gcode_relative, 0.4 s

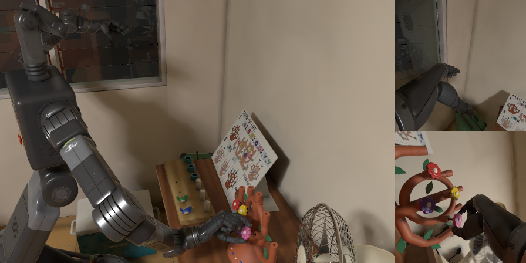R 407 -567 191, 70 -67 -24, 52 25 82, 22, tips 15 20 124, 15 69 125, 7 45 63, -10 43 56, -22 42 51. L 383 332 577, 65 -39 -66, -70 -64 -32, 96, tips 15 12 123, 21 -106 124, 4 -106 125, -13 -107 122, -28 -104 102. Base. Camera -118 -1155 971, 45 75 -49, 86 -51 1

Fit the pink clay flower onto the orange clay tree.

T1 G91 G1 X4.7 Y-1.7 Z-3.0 A0.0 B0.0 C0.0 S6.4
T2 G91 G1 X0.3 Y-0.1 Z-0.1
